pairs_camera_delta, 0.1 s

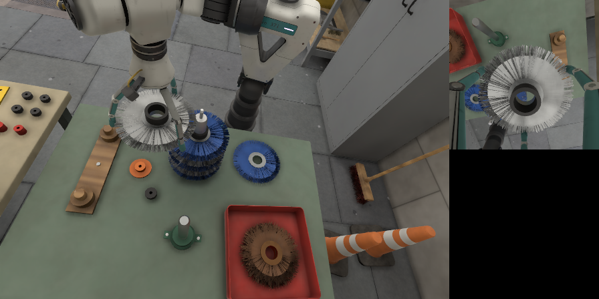R -169 -71 576, -17 52 83, -67 -68 29, 175, tips 0 -99 197, 90 52 195, -89 52 195. Base. Camera 782, 17 -52 -84

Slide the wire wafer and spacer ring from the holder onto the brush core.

position x=+64 y=-31 z=+12 rotation rx=+0.5 ry=+0.2 rz=-0.1 thumb thumb_x=+0 thumb_y=+21 thumb_z=+6 index index_x=-29 index_y=-17 index_z=+9 middle middle_x=+29 middle_y=-17 middle_z=+9 | base forward=+0 left=+0 turn_left=+0.0
